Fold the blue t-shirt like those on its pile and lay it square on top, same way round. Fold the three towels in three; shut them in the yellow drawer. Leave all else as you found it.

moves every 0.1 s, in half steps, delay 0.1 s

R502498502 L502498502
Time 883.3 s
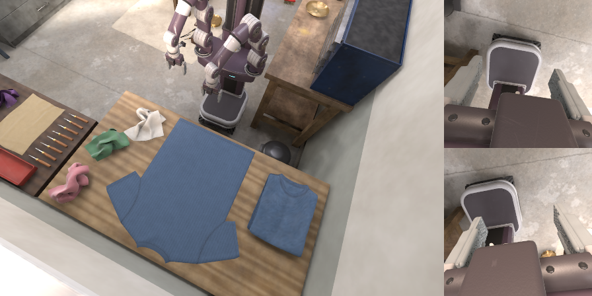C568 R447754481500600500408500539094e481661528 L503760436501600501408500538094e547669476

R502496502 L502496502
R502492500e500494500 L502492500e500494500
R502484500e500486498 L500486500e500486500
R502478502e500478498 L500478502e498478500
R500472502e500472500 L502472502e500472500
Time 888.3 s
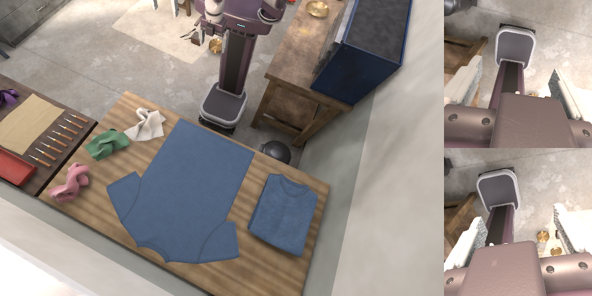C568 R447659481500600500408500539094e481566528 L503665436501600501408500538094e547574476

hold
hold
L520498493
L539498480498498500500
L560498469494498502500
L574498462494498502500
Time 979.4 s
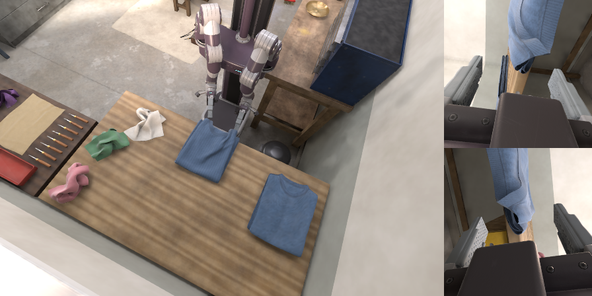C568 R501765408499507400500400493094e504693457 L542765389466507406503600506093e550697425

hold
R500498502 L500498500
R496498494 L496498494
R493498486498500500500 L493498486
R487500477 L487500477498500500500
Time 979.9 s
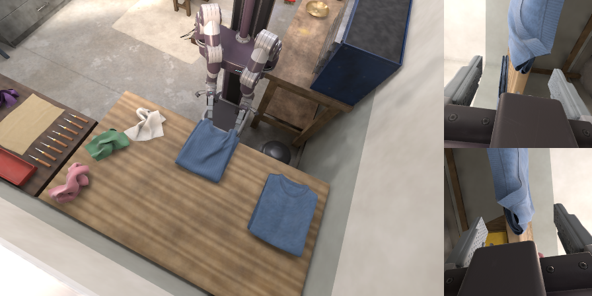C568 R501764407499507400500400493094e503693456 L541765387466507406502600506093e550696424

R484500471498500500500 L484500471
R484500469498500500500 L484498469498500502500
R484498469 L484498469
R484500469498500500500 L484500469498500500500
R484500469 L484498469
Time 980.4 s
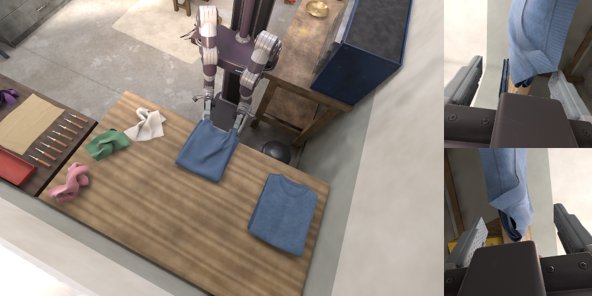C568 R496765398499505400500400495094e497695454 L537765379466505406502600504093e550696421

R487498475498500500500 L487498475
R491500483 L491498483
L494498492498500500500
R498498500
hold
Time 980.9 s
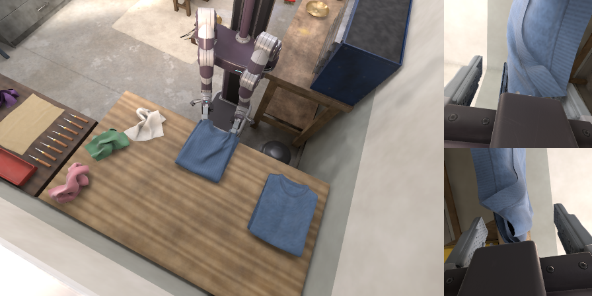C568 R494765393499503400500400497094e495695452 L534766373466503406502600503093e549696420

hold
R500498502500500500492 L500498502500500500492
hold
hold
R500498502500500500492 L500498502500500500492
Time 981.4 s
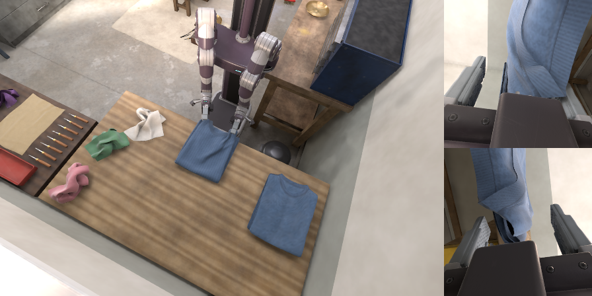C568 R493765393499504400500400496086e495695452 L534766373466504406502600503085e549696420

hold
R500498502500500500492 L502498502500500500492
hold
R502498502500500500492 L500498502500500500492
hold
